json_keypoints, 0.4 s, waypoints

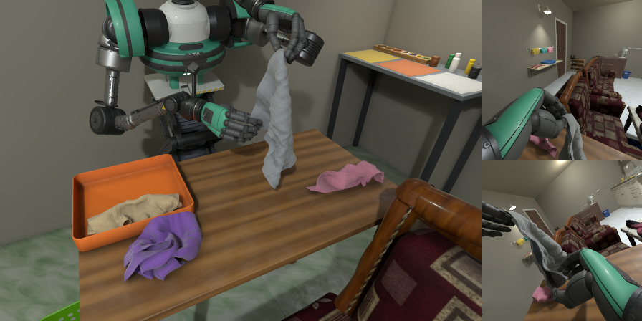R 542 14 196, 30 92 -26, 95 -27 15, 35, tips 15 22 124, 21 72 125, 4 72 125, -12 70 122, -27 72 109. L 590 58 371, 58 -34 -74, -71 -66 -25, 0, tips 15 -43 122, 21 -57 125, 4 -56 124, -13 -53 122, -28 -54 109. Base. Camera 1140 -333 541, -73 38 -56, 46 89 1
{"right": {"points": [506.5, -95.9, 227.7, 516.5, 21.6, 192.3, 568.5, 6.9, 200.4], "thumb": [15.0, 22.2, 124.3], "index": [21.0, 71.8, 125.3], "middle": [4.0, 72.0, 125.4], "ring": [-12.4, 70.0, 121.8], "little": [-27.5, 71.8, 109.2]}, "left": {"points": [520.4, 97.9, 460.2, 582.9, 51.0, 368.5, 597.0, 64.2, 373.6], "thumb": [15.4, -43.5, 122.5], "index": [21.5, -56.7, 125.1], "middle": [4.1, -56.2, 124.2], "ring": [-12.7, -52.6, 122.0], "little": [-28.1, -54.3, 108.8]}, "base": [0.0, 0.0, 0.000]}

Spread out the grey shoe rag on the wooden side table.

{"right": {"points": [505.3, -99.5, 227.6, 521.4, 16.2, 193.2, 561.2, 5.0, 199.4], "thumb": [15.0, 28.2, 124.3], "index": [21.0, 65.1, 125.3], "middle": [4.0, 65.2, 125.4], "ring": [-12.4, 64.5, 121.7], "little": [-27.5, 66.3, 109.2]}, "left": {"points": [520.3, 97.9, 460.2, 582.7, 51.0, 368.5, 596.9, 64.2, 373.6], "thumb": [16.1, -49.1, 119.8], "index": [20.6, -51.4, 123.0], "middle": [4.2, -54.8, 123.5], "ring": [-12.7, -52.5, 122.0], "little": [-28.0, -54.2, 108.8]}}
